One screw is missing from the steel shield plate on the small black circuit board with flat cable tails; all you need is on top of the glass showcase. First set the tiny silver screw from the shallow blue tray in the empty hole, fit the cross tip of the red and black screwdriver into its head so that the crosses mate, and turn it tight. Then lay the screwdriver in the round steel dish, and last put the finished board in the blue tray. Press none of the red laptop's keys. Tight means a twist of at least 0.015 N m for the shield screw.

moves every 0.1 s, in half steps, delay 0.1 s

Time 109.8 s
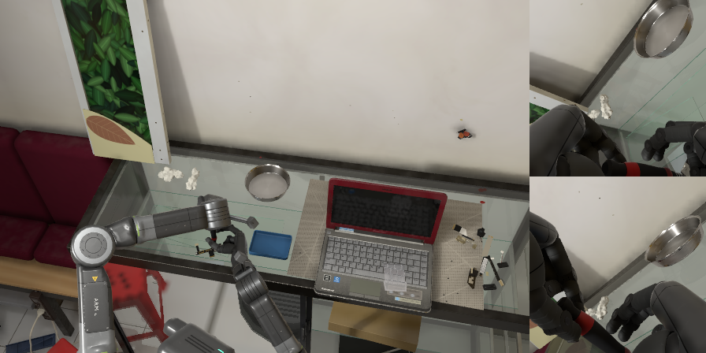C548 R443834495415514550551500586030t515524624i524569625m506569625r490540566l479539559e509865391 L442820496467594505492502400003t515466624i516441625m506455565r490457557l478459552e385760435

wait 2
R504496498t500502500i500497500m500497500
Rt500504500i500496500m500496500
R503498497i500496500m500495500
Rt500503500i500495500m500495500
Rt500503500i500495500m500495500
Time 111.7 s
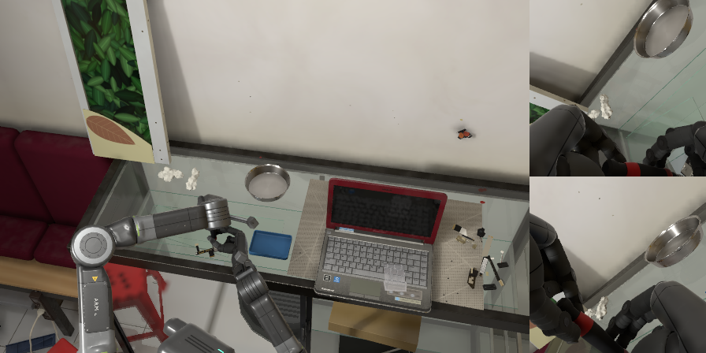C548 R443834495415514550551500586011t515532624i523558625m506557625r490540562l479539556e509865391 L442820496467594505492502400003t515466624i516441625m506455565r490457558l478459552e385760435

Rl500500498
Rr500501497l500500498 Lt500497499i500503499
Lt500501500i500499500
Rr500501498l500501498
Lt500502500i500498500
Ri500496498r500501498 Lt500502500i500498500
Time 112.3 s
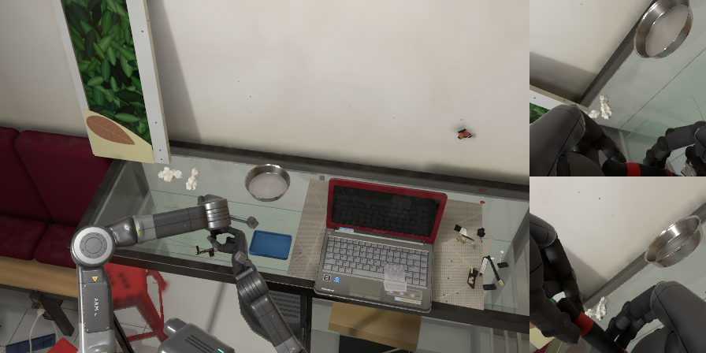C548 R443834495415514550551500586011t515532624i523557626m506557626r490541557l479540552e509865391 L442820496467594505492502400005t515468624i516439625m506455565r490457558l478459552e385760435

Lt500504500i500497500
Lt500508500i499492500m500500502r500500502l501502502
Rr499502499l500501500 Li499492500m500499504r500500503l501501504
Lt500505500m500501506r500502505l500500504
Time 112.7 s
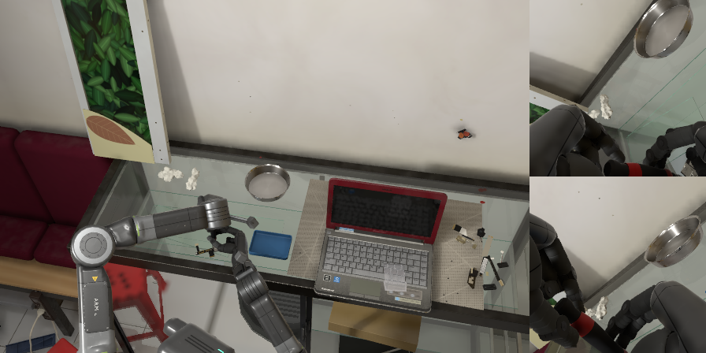C548 R443834495415514550551500586011t515532624i524557625m506557626r490542556l478541551e509865391 L442820496467594505492502400014t515473624i516434625m507455566r490458559l478460553e385760435

Lm500500504r500501503l500500503
Lt500501500r500500502
Lm500500502r500500502l500500502
Ll500500502
hold
Lm500500502r500501501
Lr500501501l501501501
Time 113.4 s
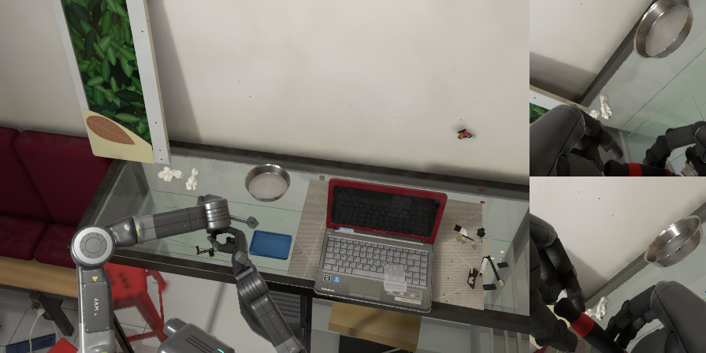C548 R443834495415514550551500586011t515532624i524557625m506557626r490543556l478542551e509865391 L442820496467594505492502400019t515477624i515429625m507456573r490459565l478460559e385760435

hold
L501494499m500500501r500500501
L503486497
L503476497
L501464496498500496500
L500458497498500490500
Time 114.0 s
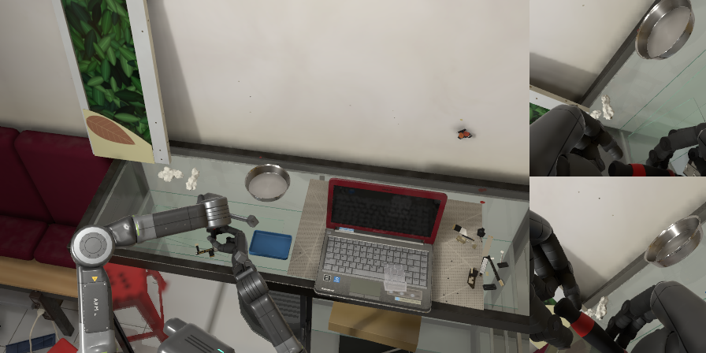C548 R443834495415514550551500586011t515532624i524557625m506557626r490543556l478542551e509865391 L442819496467594505492502400019t515477624i515429625m507456574r490460566l479461560e385760434

L497462497498500479500
L497472497496500469500
L496478499495500465500
L496484499495500468500e452512493
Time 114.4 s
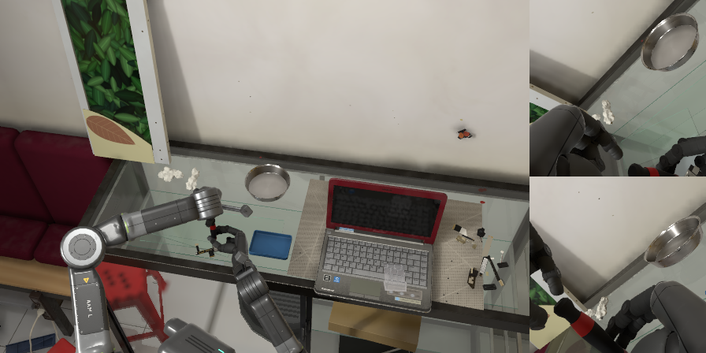C548 R443834495415514550551500586011t515532624i524557625m506557626r490543556l478542551e509865391 L442812495477597503492502400019t515477624i515429625m507456574r490460566l479461560e379759433

L497490497496500475500e462510494
L500492497498500482500e474506495
Le487506499
hold
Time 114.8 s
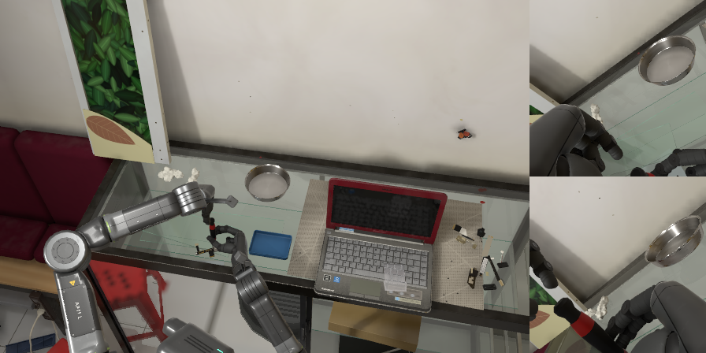C548 R443834495415514550551500586011t515532624i524557625m506557626r490543556l478542551e509865391 L442809495499600500492500400019t515477624i515429625m507456574r490460566l479461560e371761432

L501498496500500500500
hold
hold
Lt500502501i500497501m499500501
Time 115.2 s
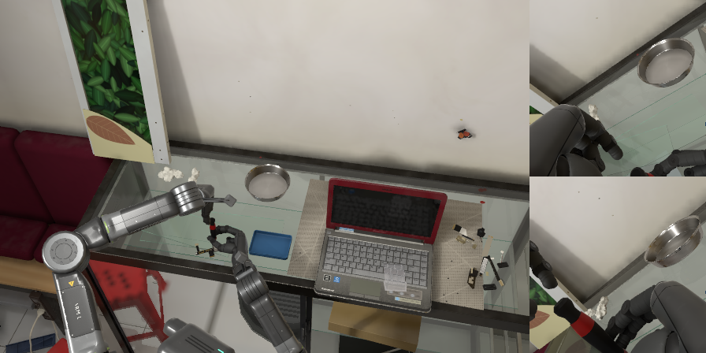C548 R443834495415514550551500586011t515532624i524557625m506557626r490543556l478542551e509865391 L442809495500600500492500400019t515477624i515429625m507456574r490460566l479461560e370762432

Lt500510502i501489502m499500512
Lt500522502i502478502m498484537
Lt500529499i505472499m498460547
Lt500526497i506478497m499445536
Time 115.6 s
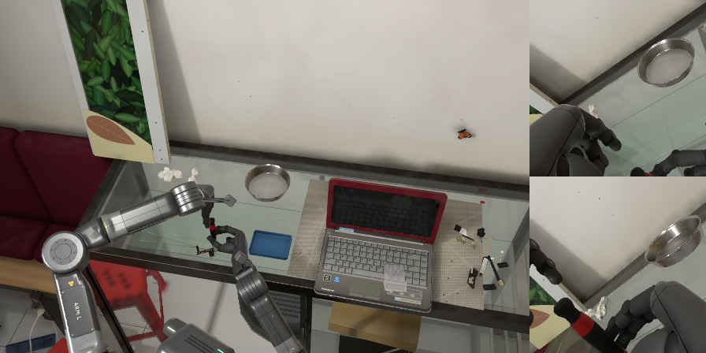C548 R443834495415514550551500586011t515532624i524557625m506557626r490543556l478542551e509865391 L442809495500600500492500400035t515487626i516418627m506456589r490460566l479461560e370762432

Ri499497499m499495497 Li507487497m502452515
Lm502473502
Li502496499m502489500
hold
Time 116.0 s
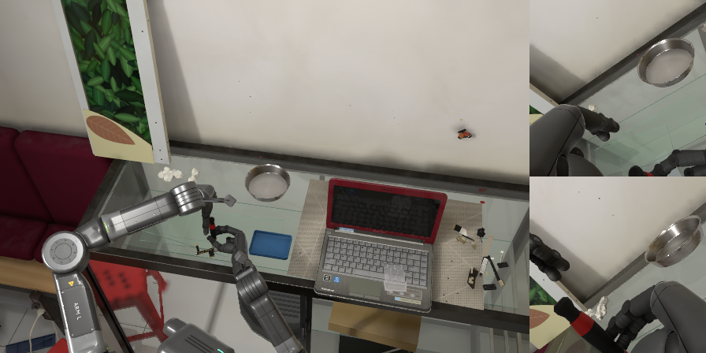C548 R443834495415514550551500586011t515531624i524557625m506556625r490543556l478542551e509865391 L442809495500600500492500400096t515512623i524395625m506396625r490460566l479461560e370762432

hold
Rm500497499 L503500497t500492502i500504501m500503500
L503504497t500486502i500509501m500509500
L503510497t500484501i500512500m500511499
L503512497t500489500i500508499m500511500
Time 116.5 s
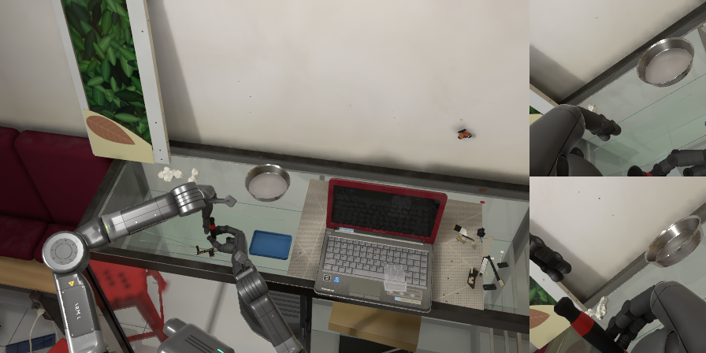C548 R443834495415514550551500586011t515532624i524557625m506557625r490543556l478542551e509865391 L442810495500600500492500400086t515503625i523402626m506400626r490460566l479461560e370762432

L501512496t500491499i500508499m500512500
L500512497t500489500i500511500m500512500
L500512497t500486500i500513500m500512500
L501512499t500488500i500512500m500512500
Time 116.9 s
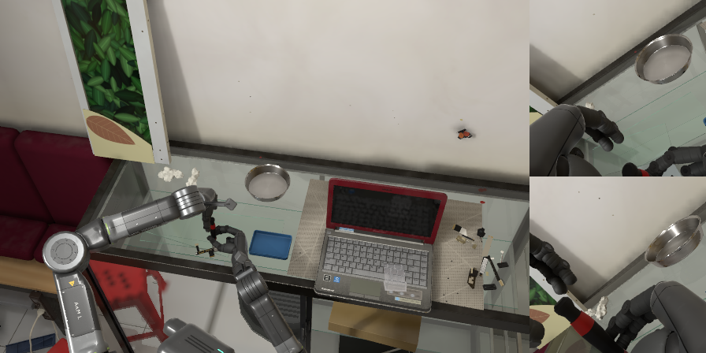C548 R443834495415514550551500586011t515532624i524557625m506557625r490543556l478542551e509865391 L442813495500600500492500400059t515489624i523415625m506415625r490460566l479461560e370763433

L503510497t500490500i500512500m500512500
L503512497t500501500i500501500m500501500
L503512497t500495499i500503500m500503499r500500499l500500499
L501512496t500498500i500503500m500504500r500501500l501500500
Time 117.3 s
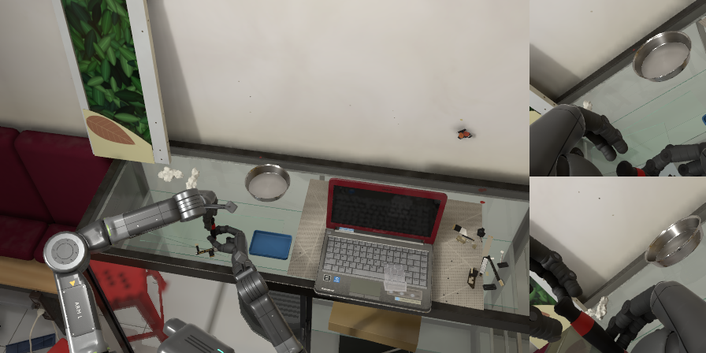C548 R443834495415514550551500586011t515532624i524557625m506557625r490543556l478542551e509865391 L442816495500600500492500400040t515480625i523425625m506424625r490460566l479461560e370764433

L501510496i500503500m500503500r500500499l500500499
L501510499t501493499i500505499m500505499r500500498l500500498
L501512499t501500500i500501500m500501500r500500501l500500501
L503512497t500495499i500503499m500503499r500500501l501500500
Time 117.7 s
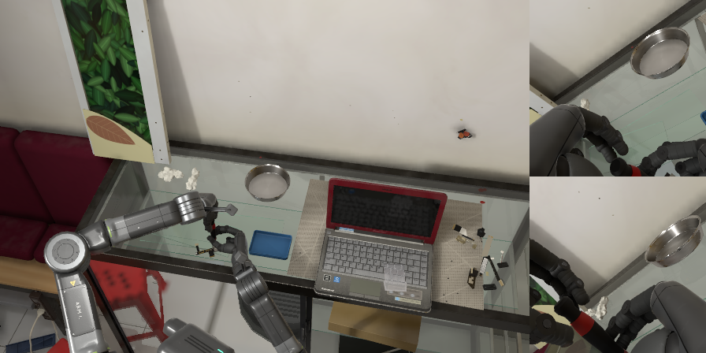C548 R443834495415514550551500586011t515532624i524557625m506557625r490543556l478542551e509865391 L442819495500600500492500400033t515476624i523429625m506428625r490460565l479461559e369766434

L503512497t499503501i500499501m500500501l500500501
L503510497
L501510496e503498500
L501508496
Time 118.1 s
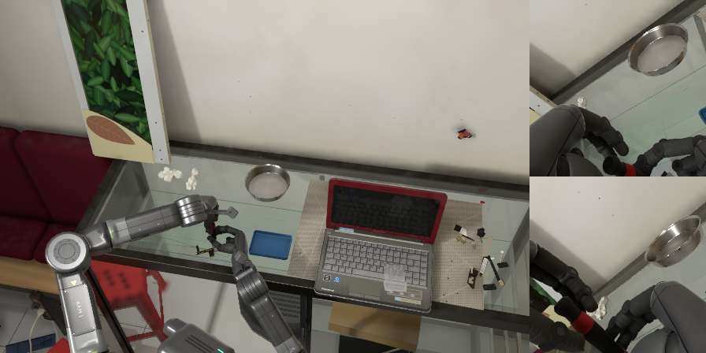C548 R443834495415514550551500586011t515532624i524557625m506557625r490543556l478542551e509865391 L442822495500600500492500400031t515476625i524429626m506430625r490460566l479461559e369767434

L503506497
L503504497
hold
hold
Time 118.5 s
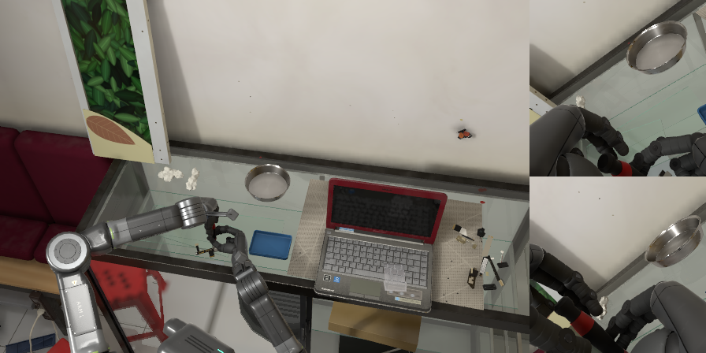C548 R443834495415514550551500586011t515532624i524557625m506557625r490543556l478542551e509865391 L442823495500600500492500400032t515477625i524429626m506430626r490460566l478461559e369767434

hold
L501498496t500499500i500502500m500501500
L503498494t500496500i500504500m500503500
Lt500494500i500507500m500506500
Lt500494500i500507500
Lt500494500i500507500m500506500
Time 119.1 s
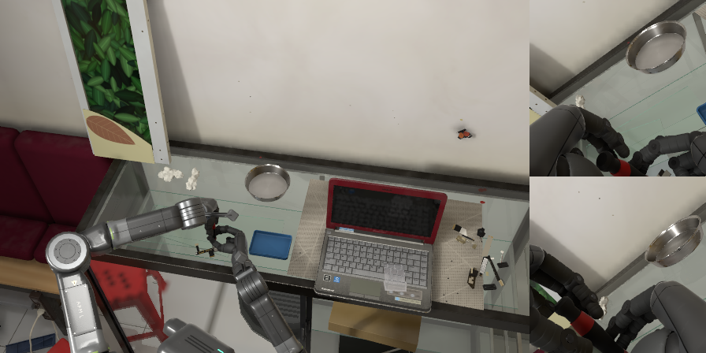C548 R443834495415514550551500586011t515532624i524557625m506557625r490543556l478542551e509865391 L442824495500600500492500400026t515473625i524433626m506433626r490460566l478461559e369767434

Lt500495500i500507500m500506500
Lt500495500i500507500m500506500
Lt500494499i500502499m500506499
Lt500499500m500506500
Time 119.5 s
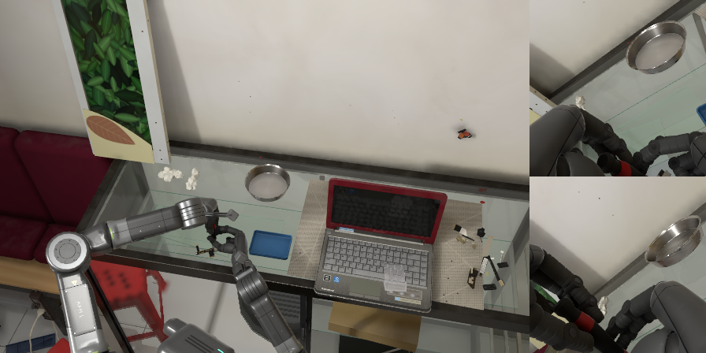C548 R443834495415514550551500586011t515532624i524557625m506557625r490543556l478542551e509865391 L442824495500600500492500400014t515468625i524440626m506439626r490460566l478461559e369767434

Lt500493498i499506498m500502499
Lt501487496i498511497m499505497r500499498l501500498
Rt500509497i500498499 Lt501482494i498511497m499506496r500500497
Ll501499497
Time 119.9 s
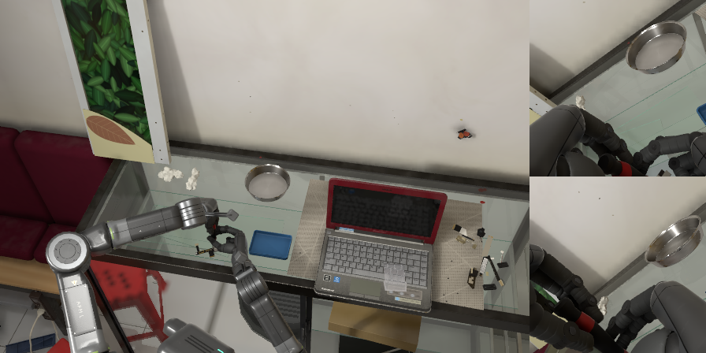C548 R443834495415514550551500586011t515532624i524557625m506557625r490543556l478542551e509865391 L442824495500600500492500400012t515468625i524441626m507442626r490460566l478461559e369767434

Li498511497r500500497
Lr500500497l501500498
Li498512496r500500497l500500498
Lt502483494m500506497r500500497l500500498
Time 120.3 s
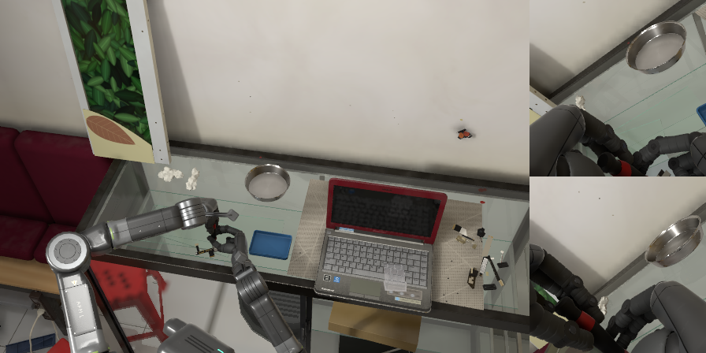C548 R443834495415514550551500586011t515532624i524558625m506557625r490543556l478542551e509865391 L442824495500600500492500400009t515466625i524441627m506443625r490460562l479460556e369767434

Rt500504499i500499500m500498499 Ll500500498
Rt500499500i499500500m500500501 Lt503482494i497512496r500499497l500499498
Ri500501500m500501500 Ll500499498
Rt500498500i500502500m500502500 Li497513495m500506497
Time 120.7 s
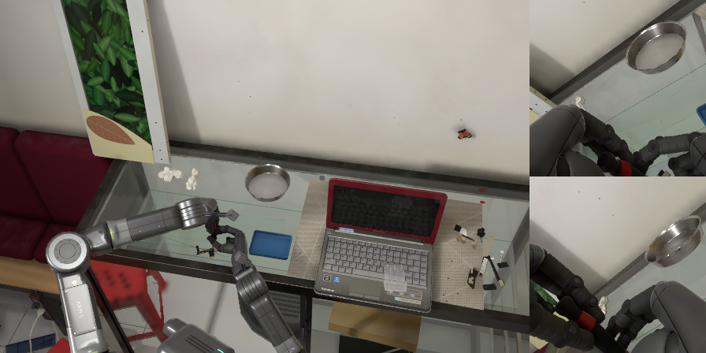C548 R443834495415514550551500586012t515531624i524558625m506557625r490543556l478542551e509865391 L442824495500600500492500400009t514466624i525442626m506443625r491460559l479460553e369767434

Rt500498500i501503500m500503500 Lt503481493r499499499l500499499
Rt500497500i500503500m500504500 Lm500507497l500499499
Rt500492500i500510500m500511500r500498504l501498502
Rr500499503l500499503 Lt505480493i496513495r500499499
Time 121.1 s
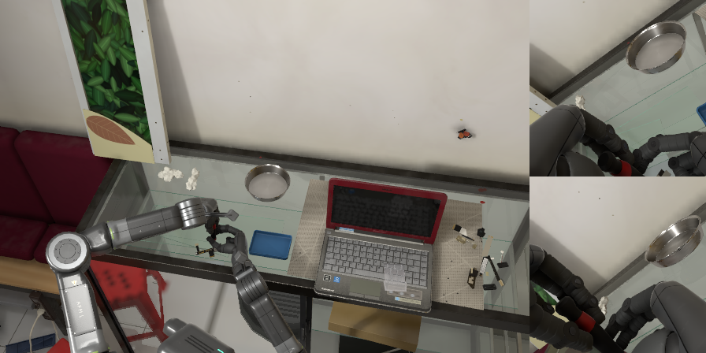C548 R443834495415514550551500586017t515528624i524561625m506560626r490543556l478542551e509865391 L442824495500600500492500400008t514466624i525442626m506443625r490458557l478459552e369767434

Rt500496500r500498507l501498506
Rt501500500i500503500r500500504l500500504 Lr500499499
Rt500501500r500500504l500500502
Rr500500502l500500502
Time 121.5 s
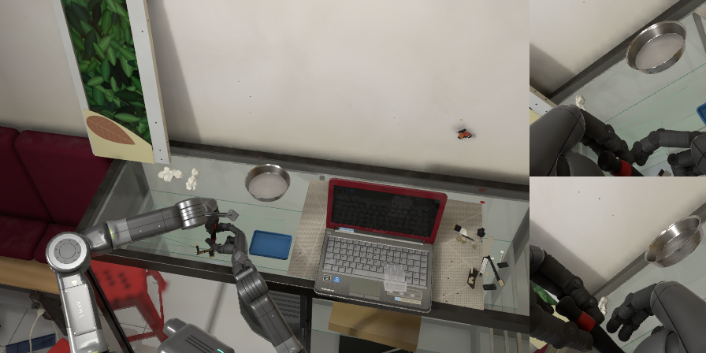C548 R443834495415514550551500586033t515522624i524570625m506570625r490541562l478540556e509865391 L442824495500600500492500400009t514466624i525442626m506443625r490458556l478458551e369767434

Rr500500502
hold
R508496494r500500501l501500501
R521494487r500499501
R535492478
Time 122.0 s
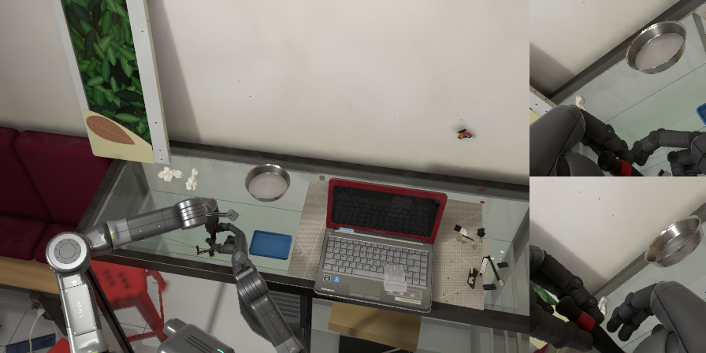C548 R443834495415514550550500586032t515523624i524570625m506570625r490541564l478540558e509865391 L442824495500600500492500400009t514466624i525442626m506443625r490457556l478458551e369767434

R544492470501500499500r500499501l500499501
R543494469507498490500e556500484
R536498471514494480500
R527502474519492471500 L501498499500496500500t506480493i496514494
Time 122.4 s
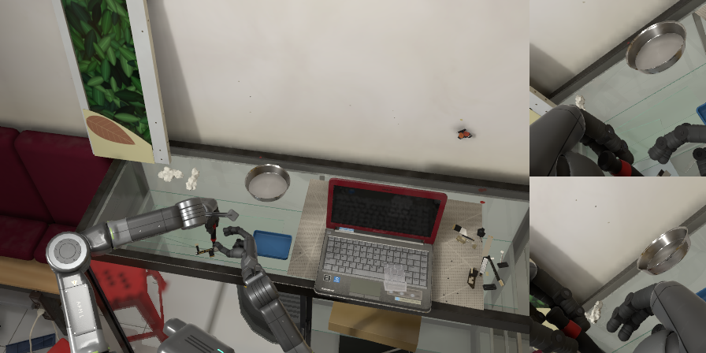C548 R451833490415515550550497586032t515523624i524570625m506570625r490540566l478539559e517866388 L442824495500600500492500400009t514466624i525442626m506443625r490457556l478458551e369767434

R519504477522490468500 L501498499500486500500
R514506480522490468500 L501498499500474500500
R511506480522490468500 L501496496501466501500
R511506480520492467500t500504500i500496500m500495500 L501498496501462501500
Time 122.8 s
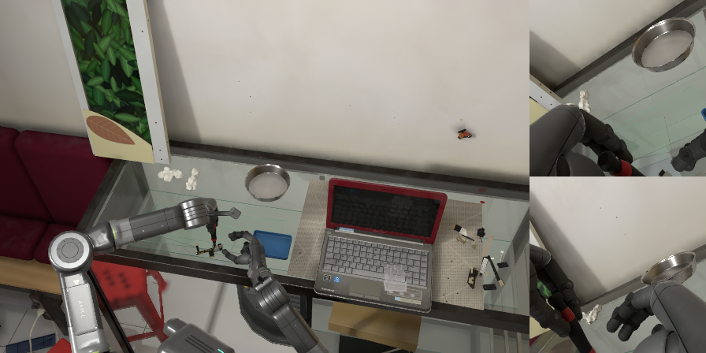C548 R455835486416525548543478587032t515523624i524570625m506570625r490540566l478539560e529864386 L442824495500600500498500400009t515466624i524441626m506443625r490457556l478458551e371766435

R511506480520492467500 L501498496501460501500m500505498
R511506480522490468500t500504500i500496500 L503498497500460500500
R511506480522490468500t500504500i500497500 L503498497500460500500e541490503
R511506480522490468500i499499500m500498499 L500498497500460500500
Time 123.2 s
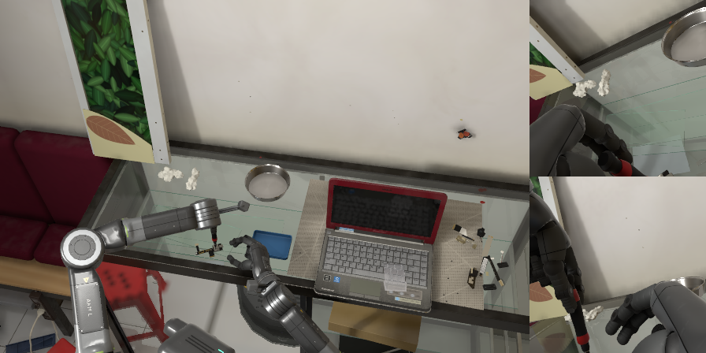C548 R457837482421538548528454584024t515527624i524566625m506565625r490540566l478539560e538860385 L443824495500600501528501404009t516466625i524441626m506444625r490457556l478458551e379764436

R508508480519492468500t500500501i500499500m500499500 L500496497503460500500
R508506480519492468500t500501500m500499500 L500498497501460501500
R508506480522490468500t500506498i500497499m500497499r500500498l501501498 L500498497500460500500t502480493
R509508481520490470500t500501500i500499500m501500500r500500501l501500500 L500498497500460500500
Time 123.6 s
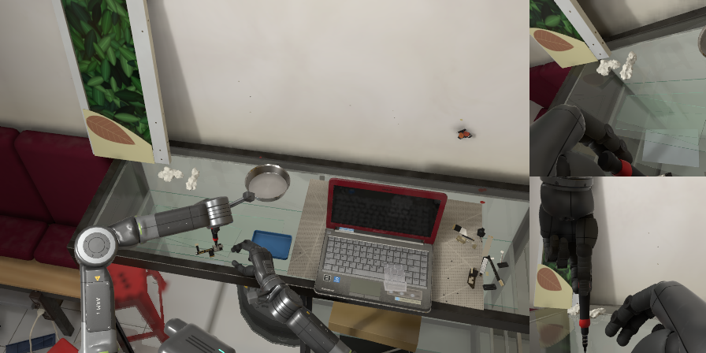C548 R459839478428549550511438577021t515528625i524565625m506564625r490540566l478539560e546855384 L443824495500600501554501416009t516466625i524441626m506444625r490457556l478458551e386763437

R508506480519492471500r500500501 L501498499501460499500e544502503
R505504483515494475500i500501501m500502501r500500501l500500501 L503498497501462499500
R504504487512496481500 L500498497501464501500
R503502491508496488500 L498498496501470501500
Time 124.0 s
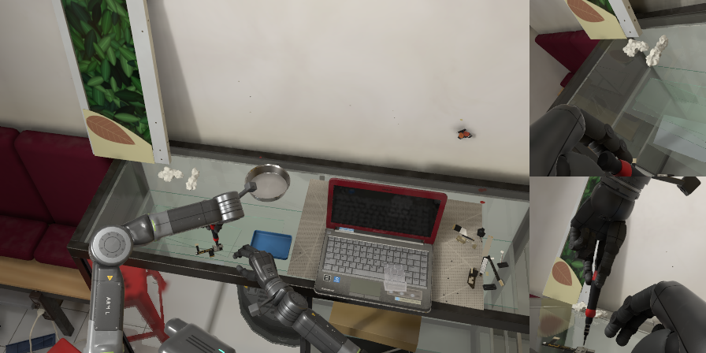C548 R461841476435555552495428569019t515530624i524564625m507564625r490540566l479539559e552850384 L443824495500600502573501432009t516466625i524441626m506443625r490457556l478458551e394764437

L499498499500478500500
L499498499500486500500
hold
L498498496500498500500
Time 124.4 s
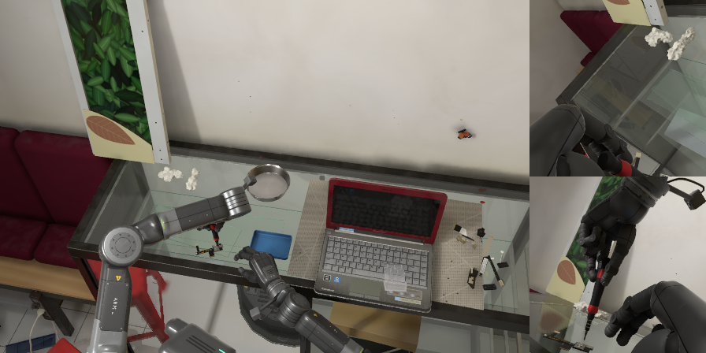C548 R462842474438557554488425566020t515529625i524564626m506564625r490540566l479539560e554849383 L443824495500600502585501448009t515466625i524441626m506443625r490457556l478458551e399765438

hold
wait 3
L497496500
R496498499
hold
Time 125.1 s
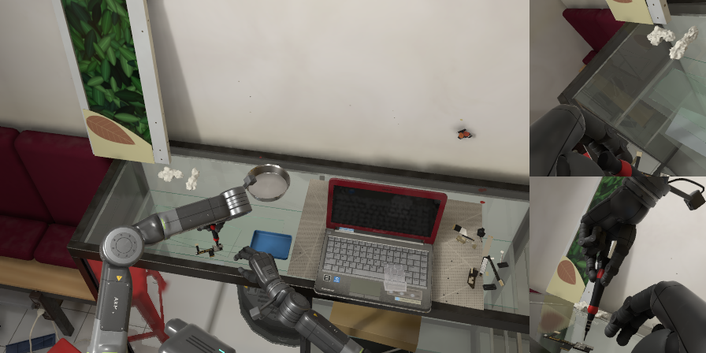C548 R462842475438557554488426566020t515529625i524564626m506564625r490540566l479539560e554849383 L443824495499600502586501449009t515466625i524441626m506443625r490457556l478458551e399766438

hold
Lt501480493
hold
L497498497500498500500
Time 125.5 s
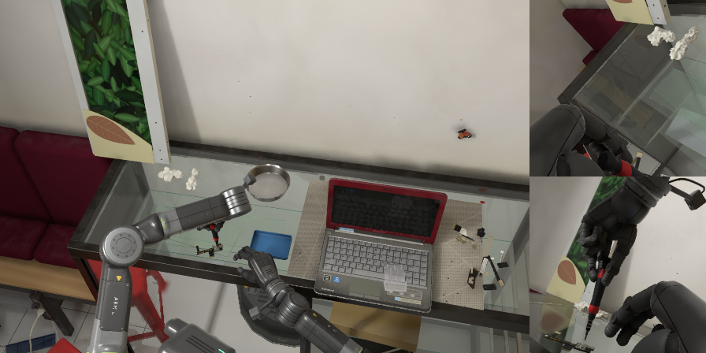C548 R462842475438557554488426566020t515529625i524564626m506564625r490540566l479539560e553849384 L443824495499600502586501449009t515466625i524441626m506443625r490457556l478458551e399766438

L497502497503486503500t502483494i498513495m500504498
L496506496504472504500t502485495i498513496m500503499
L497510494504466504500
L497510494504470504500
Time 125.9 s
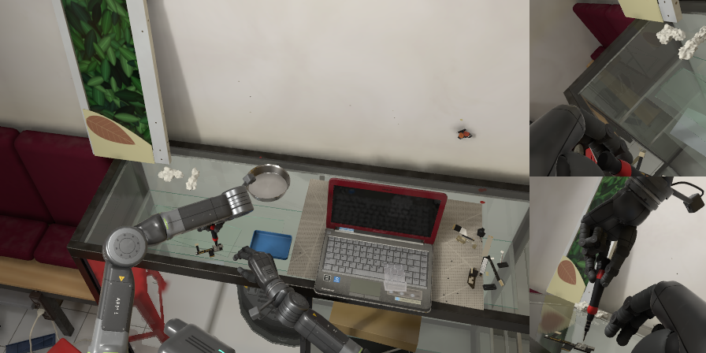C548 R462842475438557554488426566020t515529625i524564626m506564625r490540566l479539560e553849384 L443824495498600503589503455009t514466624i524441626m506443625r490457556l478458551e402767438

L498506496504480501500
hold
hold
hold
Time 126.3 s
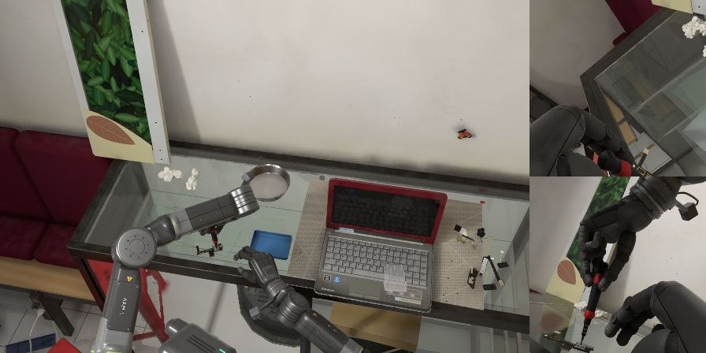C548 R462842475438557554488426566020t515529625i524564626m506564625r490540566l479539560e553849384 L442826495496600505596506472009t514466624i524441626m506442625r490457556l478458551e405769439

L494498500
L494498503
L494500503
L497502500
